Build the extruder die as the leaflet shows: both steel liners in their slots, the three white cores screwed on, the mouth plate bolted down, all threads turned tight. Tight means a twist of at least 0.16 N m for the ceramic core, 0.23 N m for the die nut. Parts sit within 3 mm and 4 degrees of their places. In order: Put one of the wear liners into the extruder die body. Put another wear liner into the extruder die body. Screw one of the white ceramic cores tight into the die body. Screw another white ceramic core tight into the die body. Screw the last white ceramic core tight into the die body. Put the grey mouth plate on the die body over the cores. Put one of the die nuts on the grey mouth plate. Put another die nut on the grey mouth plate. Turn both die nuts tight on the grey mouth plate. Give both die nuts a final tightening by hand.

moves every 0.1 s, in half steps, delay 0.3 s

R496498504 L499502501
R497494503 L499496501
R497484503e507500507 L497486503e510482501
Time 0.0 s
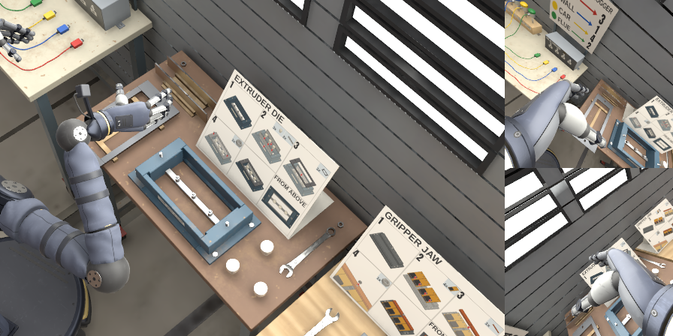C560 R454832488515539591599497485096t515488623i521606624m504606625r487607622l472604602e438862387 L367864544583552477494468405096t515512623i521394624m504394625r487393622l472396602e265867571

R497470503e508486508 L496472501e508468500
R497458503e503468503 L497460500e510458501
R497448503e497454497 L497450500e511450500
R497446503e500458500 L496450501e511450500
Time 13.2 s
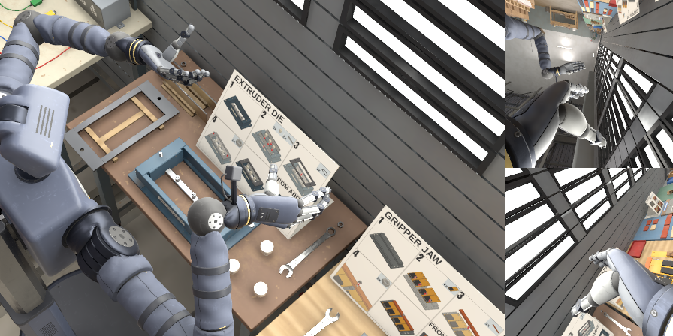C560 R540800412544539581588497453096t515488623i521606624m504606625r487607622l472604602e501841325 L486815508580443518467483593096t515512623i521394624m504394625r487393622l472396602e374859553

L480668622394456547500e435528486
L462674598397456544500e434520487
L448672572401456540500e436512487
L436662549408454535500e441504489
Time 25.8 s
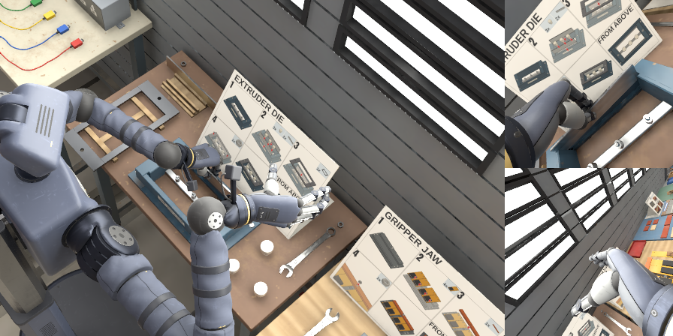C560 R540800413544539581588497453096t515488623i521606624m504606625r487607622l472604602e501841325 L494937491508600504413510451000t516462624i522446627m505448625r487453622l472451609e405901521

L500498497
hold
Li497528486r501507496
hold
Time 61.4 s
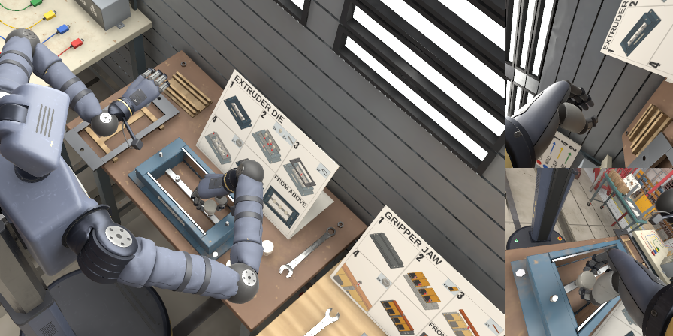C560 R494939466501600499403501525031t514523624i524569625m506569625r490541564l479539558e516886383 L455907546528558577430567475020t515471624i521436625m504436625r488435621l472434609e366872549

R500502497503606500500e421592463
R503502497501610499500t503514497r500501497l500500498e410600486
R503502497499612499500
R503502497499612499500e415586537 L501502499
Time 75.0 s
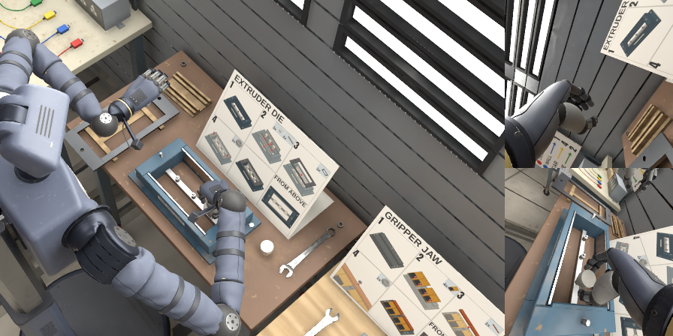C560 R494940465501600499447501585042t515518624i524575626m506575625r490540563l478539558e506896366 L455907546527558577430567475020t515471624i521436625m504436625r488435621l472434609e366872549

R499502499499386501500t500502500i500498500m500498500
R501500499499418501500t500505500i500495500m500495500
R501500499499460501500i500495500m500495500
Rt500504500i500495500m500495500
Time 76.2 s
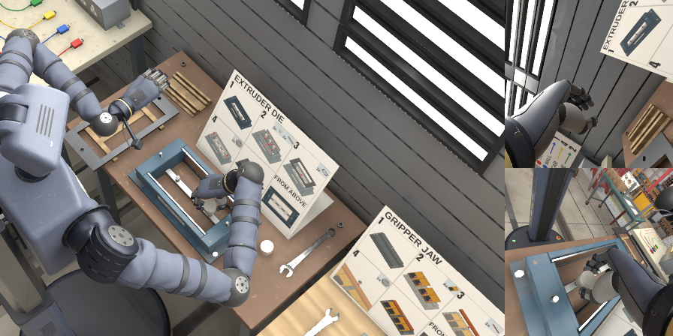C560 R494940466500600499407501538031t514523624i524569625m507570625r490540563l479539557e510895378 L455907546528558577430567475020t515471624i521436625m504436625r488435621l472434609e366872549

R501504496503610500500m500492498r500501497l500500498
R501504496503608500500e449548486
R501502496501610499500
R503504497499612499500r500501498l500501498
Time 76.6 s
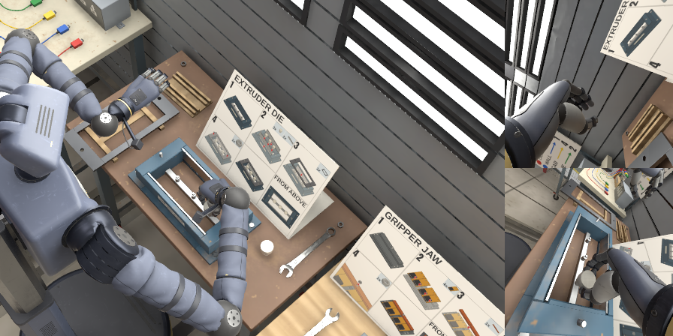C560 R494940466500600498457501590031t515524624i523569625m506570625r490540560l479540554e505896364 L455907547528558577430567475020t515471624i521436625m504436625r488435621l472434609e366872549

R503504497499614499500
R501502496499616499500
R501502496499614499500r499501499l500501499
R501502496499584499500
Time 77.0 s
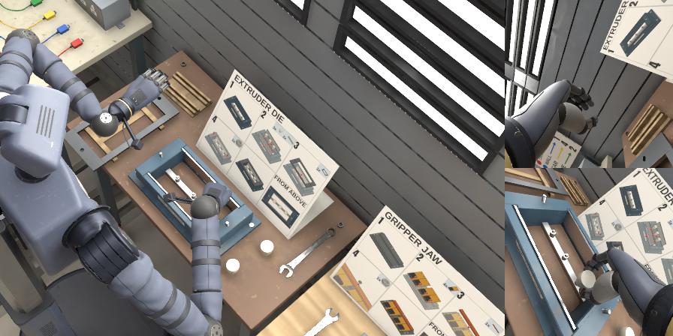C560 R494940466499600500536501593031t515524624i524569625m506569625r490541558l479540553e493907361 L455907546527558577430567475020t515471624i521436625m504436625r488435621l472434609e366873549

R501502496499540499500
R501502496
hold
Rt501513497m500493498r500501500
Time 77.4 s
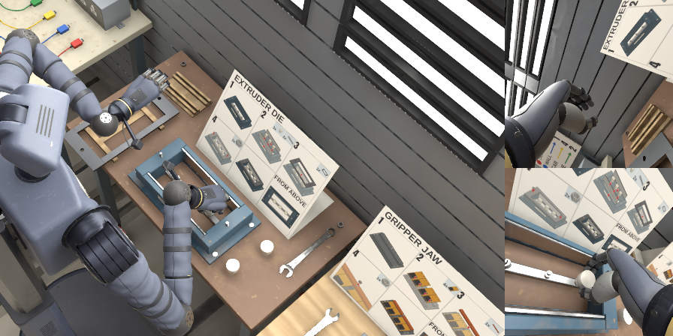C560 R494940466499600501591500542031t516524624i524569625m506569625r490542556l478541551e475921376 L455907547527558577430567475020t515471624i521436625m504436625r488435621l472434609e366873549

R501502496500502500500t500506499i500496499m500497499
Rt499500500i500501500m500501500r500499500
R501502496500474500500t500498500i500502500m500502500r500499500
R503504497500426500500t500497500i500503500m500503500
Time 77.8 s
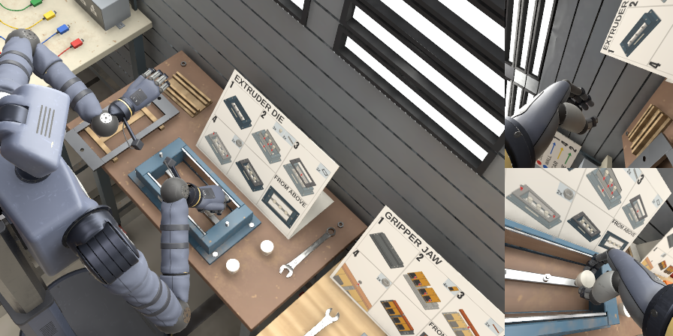C560 R494940466500600500593500538031t516524624i524569625m506569625r490542556l478542551e474921378 L455907546527558577430567475020t515471624i521436625m504436625r488435621l472434609e366873549

R503504497500396500500t500496500i500503500m500504500
R503504497500388500500i500503500
R501502499500386503500m500503500r500499502l500499503
R501502499500386503500t499499500r500499506
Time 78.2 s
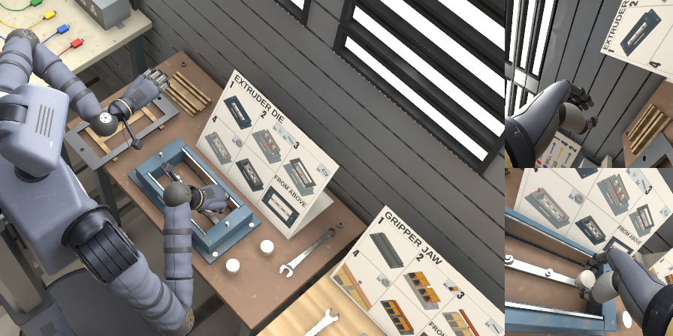C560 R494940466500600500581500559036t516521624i524572625m506572626r490541556l478542551e479918371 L455907547528558577430567475020t515471624i521436625m504436625r488435621l472434609e366873549

R501502499501388501500r500499505l501498506
R503504497503392503500l500499504
R503502497501394504500r500500502
R501502499500390503500r500500502l500500502
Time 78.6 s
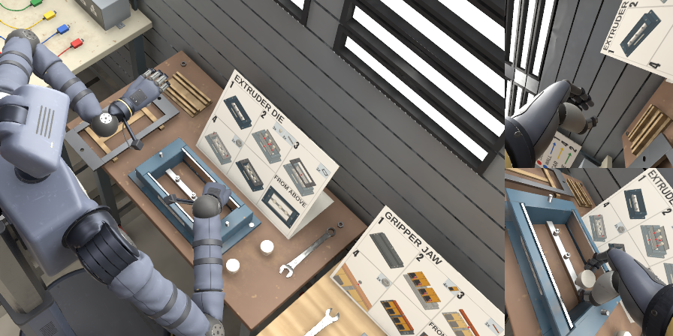C560 R494940466500600498510501600042t516519624i524575625m506575626r490540558l478541553e498903360 L455907546528558577430567475020t515471624i521436625m504436625r488435621l472434609e366873549

R500502500501386501500r500500502
R500502500501384501500r500500502l501500502
R500502500499384501500r500500502
R500500500499386501500r500500502
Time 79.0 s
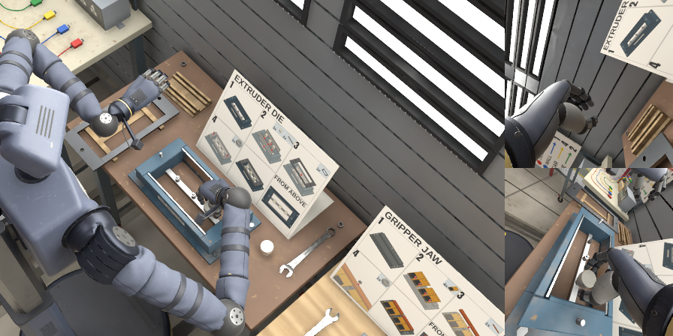C560 R494940465501600499435501576042t515518624i524575625m506576626r490540562l478540557e509894369 L455907546527558577430567475020t515471624i521436625m504436625r488435621l472434609e366873549

R501500499499406501500t500505500i500495500m500494500r500500502l500500501
R501500499499448501500
Rt500505500i500495500m500494500
Rt500501500
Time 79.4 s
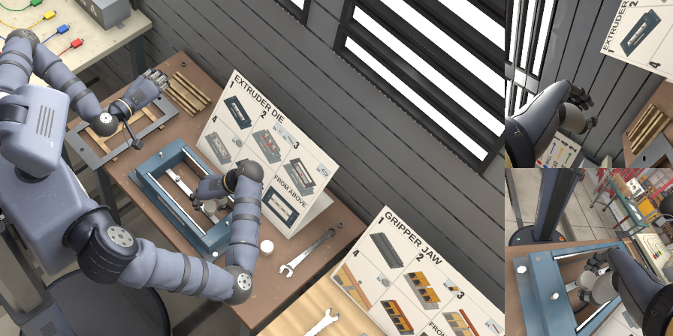C560 R494940466500600500400500501042t515518624i524575625m506576626r490540565l479539559e513891389 L455907546527558577430567475020t515471624i521436625m504436625r488435621l472434609e366873549

R500504497500524500500t500506499i500498500m500498499r500500499l501500499
R501504499499568499500t501511498i499496499m500496498r500500497l501500497
R503504497500600500500t502515496i499494498m500494497
R501502496501612501500m500494498r500500497
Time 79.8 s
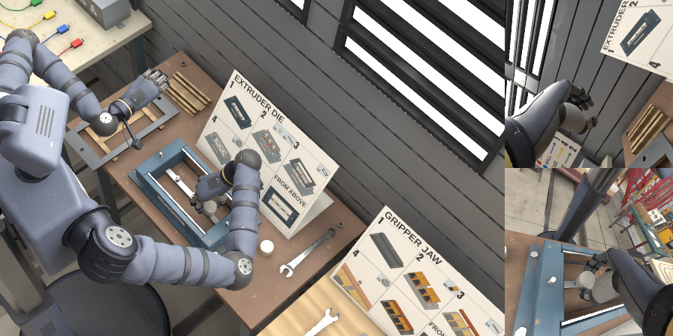C560 R494939466500600500402500478034t515521625i524570626m506570626r490540566l478539560e513890395 L455907546527558577430567475020t515471624i521436625m504436625r488435621l472434609e366873549

R501502496500614500500t503515497i499492498m500493498r500500497l500500498
R501502496500612500500t503514497m500492498l500500498
R500502497503612500500r500500497l501500498
R500502497503610500500r500500497l501501498e448544456
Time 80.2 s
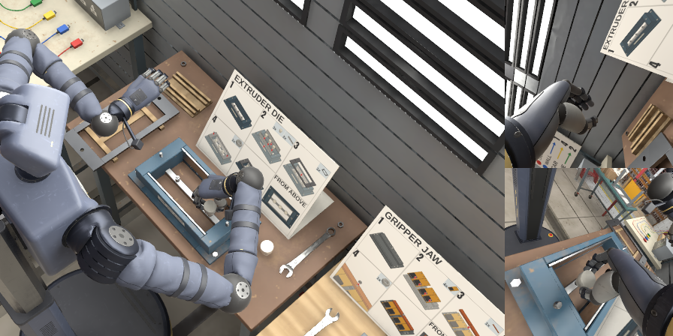C560 R494940466500600499409501541031t514524624i524570625m506570625r490540563l479539557e511893379 L455907546528558577430567475020t515471624i521436625m504436625r488435621l472434609e366873549

R501502496503608500500
R501502496500612500500r500501497l500500498e426572506
R500502497500614500500t504514497l500500498
R500502497501614499500
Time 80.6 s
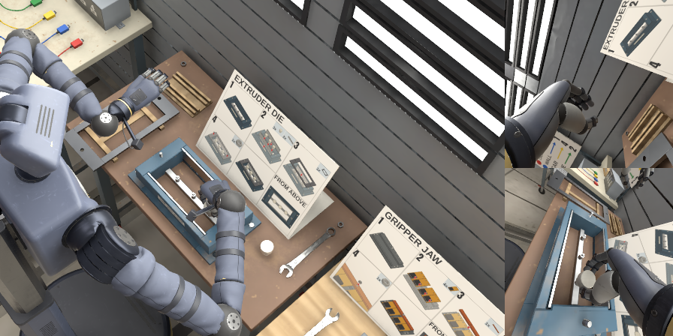C560 R494940466500600499469501595031t514524624i524569625m507569625r490540560l479540554e504897362 L455907547527558577430567475020t515471624i521436625m504436625r488435621l472434609e366872549

R501502496500614497500
R501502496499616499500r499501499l500501499
R500502497499598499500t501508499i499495499m499495499r500501500
R500502497499556499500t499502500i500499500m500499500r500500501l500500501
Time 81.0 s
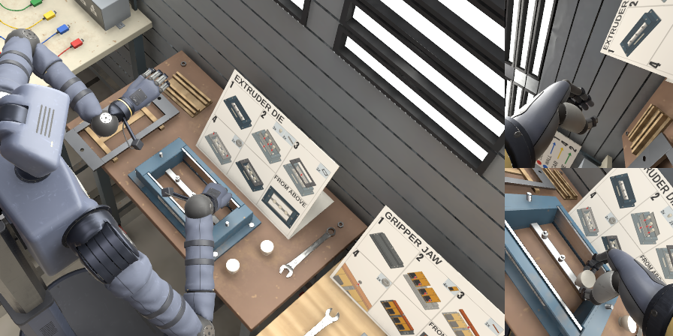C560 R494940466499600500558500581031t515524624i524570625m507570625r490541557l479540552e483915367 L455907546527558577430567475020t515471624i521436625m504436625r488435621l472434609e366872549

R500502497499504499500t499499500i500501500m500502500r500499501l500499501
R503502497500444500500t500498500i500503500m500503500
R503504497500402500500t500497500i500504500m500504500e578458445
R503504497500388500500t500497500m500503500
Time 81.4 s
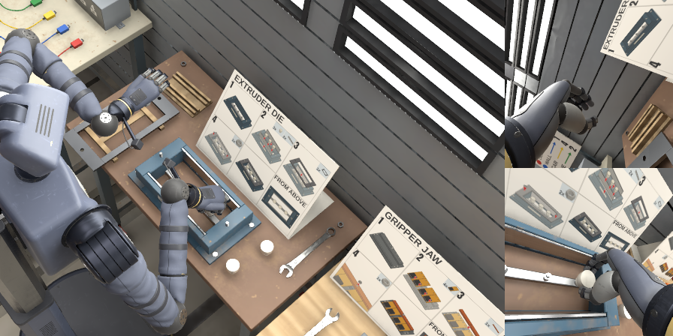C560 R494940466500600501593500538033t515523624i524570625m506570626r490541557l478541552e472922377 L455907547527558577430567475020t515471624i521436625m504436625r488435621l472434609e366872549

R503504497499386501500m500503500
R501502499500386503500r500500503l501499502
R501502499500386503500r500499504l501499505
R503502497503390503500
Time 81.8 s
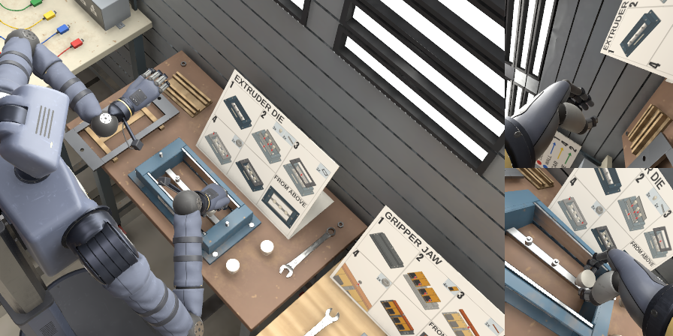C560 R494940466500600499555500583039t515520624i524574625m506574626r490540558l478540552e486913365 L455907546528558577430567475020t515471624i521436625m504436625r488435621l472434609e366873549

R503502497503390503500r500501504e548470557
R503502497500388503500t500499500r500501504l500500503
R501502499500386503500l500500502
R501502501500386503500
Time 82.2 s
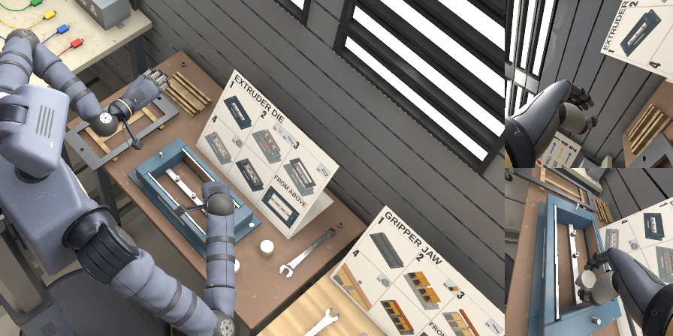C560 R494940466501600499475501597041t515519624i524575625m506575626r490539561l479539556e503898362 L455907546527558577430567475020t515471624i521436625m504436625r488435621l472434609e366873549

R500502500500384503500r500500501l500500501
R500500500500384500500
R500500500500398500500t500505500i500495500m500494500
R501500499499438501500
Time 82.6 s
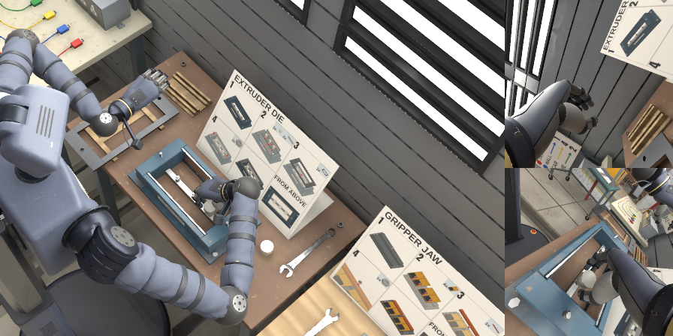C560 R494940466500600500407501536042t515518624i524575625m506575626r490540565l479539559e511894383 L455907546527558577430567475020t515471624i521436625m504436625r488435621l472434609e366873549

Rt500505500i500495500m500494500
Rt500501500i499499500m500499500
R500504497500516500500t500506499i499497500m500497499r500500499l500500499
R500504497500558500500t500512498i499495499m500495498r500500497l501500497
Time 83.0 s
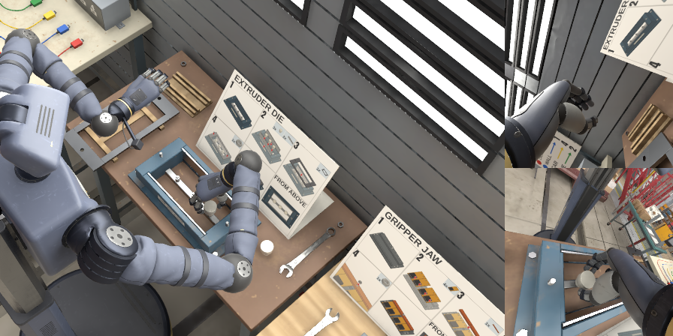C560 R494940466500600500402500479035t515521625i524571625m506571626r490540566l479539560e512891395 L455907547527558577430567475020t515471624i521436625m504436625r488435621l472434609e366873549

R500504497500596500500t501515496i499494498m500494497
R501502496500612500500r500500497
R503502497500614500500t503516496i499492498m500493498r500500497l501500497
R503502497501614501500t504514497m500492498
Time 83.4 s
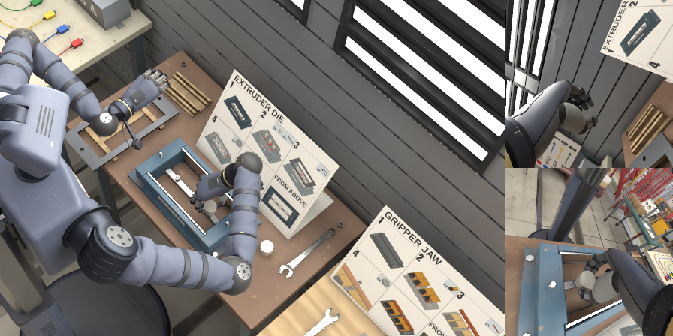C560 R494940466500600500400500497032t514522624i524569626m506570625r490540565l479539559e512892391 L455907547527558577430567475020t515471624i521436625m504436625r488435621l472434609e366873549

R500502497503612500500r500500497
R500502497501610499500r500500497l500500498e456534453
R500502497501608499500e435558477
R501502496503610500500
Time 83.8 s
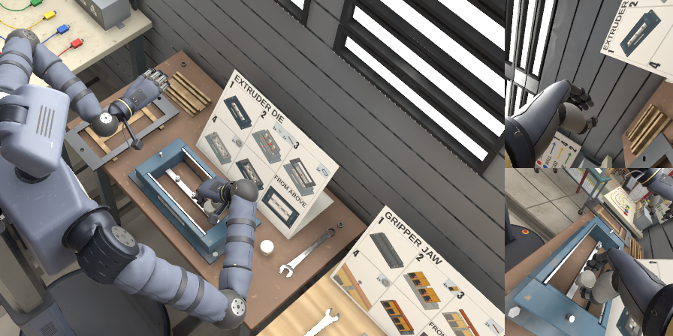C560 R494940466500600499431501572031t514524624i524570625m507570625r490540561l479539555e508895370 L455907546528558577430567475020t515471624i521436625m504436625r488435621l472434609e366873549

R501502496501614499500m499492498r499501498l500501498
R500502497500616500500
R503502497500616500500
R503502497500614500500
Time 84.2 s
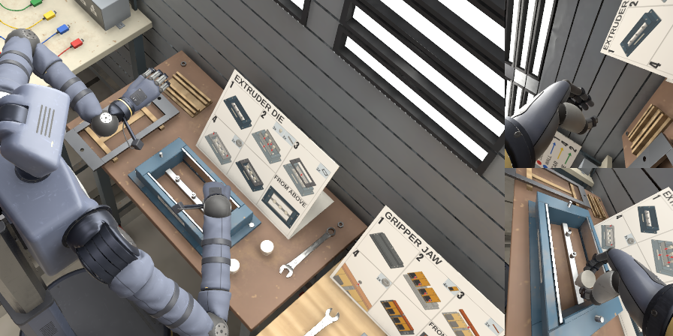C560 R494940466499600500516500599031t515524624i524570625m507570625r491540558l479539553e492907361 L455907546527558577430567475020t515471624i521436625m504436625r488435621l472434609e366872549

R501502496499604499500r500502499l500501499
R500502497499564499500
hold
hold
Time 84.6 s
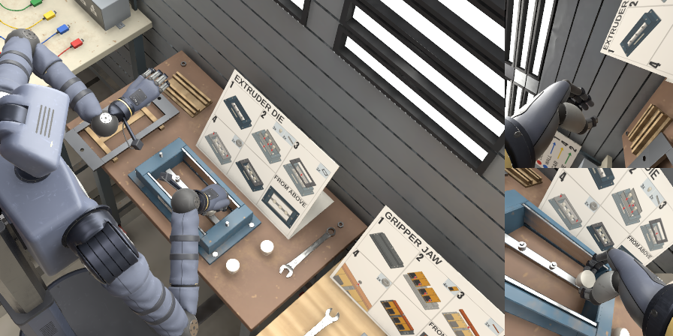C560 R494940466499600501584501554031t516523624i524570625m506569625r490541557l479540552e473921375 L455907546527558577430567475020t515471624i521436625m504436625r488435621l472434609e366872549

hold
R501502496499502499500t501510498i499494499m500495499l500501500
R500502497500498500500t500503500i500498500m500499500l500501500
R503502497500456500500t499499500i500501500m500501500l500499500
